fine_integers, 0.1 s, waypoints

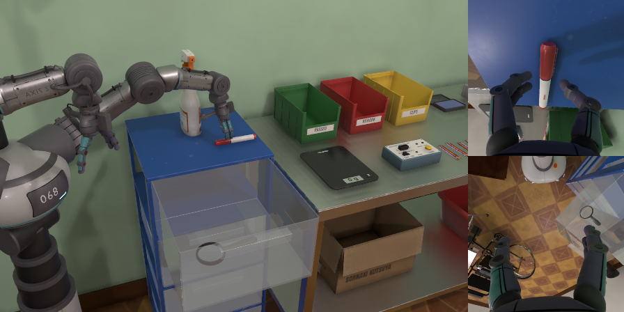R 276 2 1110, 0 0 -100, 0 100 0, 83, tips 0 -50 96, 8 49 97, -8 49 97. L 311 521 918, 12 13 -98, -70 71 1, 32, tips 0 22 96, 8 -22 97, -8 -21 97. Camera 832 -575 1564, -35 78 -51, 91 41 0
27585,164,111001,-16,31408,1,8320,0,-4983,9610,760,4898,9687,-760,4898,9687,31140,52146,91766,-11301,27568,1108,3184,0,2166,9572,760,-2156,9656,-760,-2141,9659

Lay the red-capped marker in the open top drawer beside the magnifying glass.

27563,164,111025,-16,31405,1,8320,0,-4982,9610,760,4898,9687,-760,4898,9687,31275,52268,91186,-11386,27687,985,3245,0,2185,9574,760,-2305,9659,-760,-2115,9655
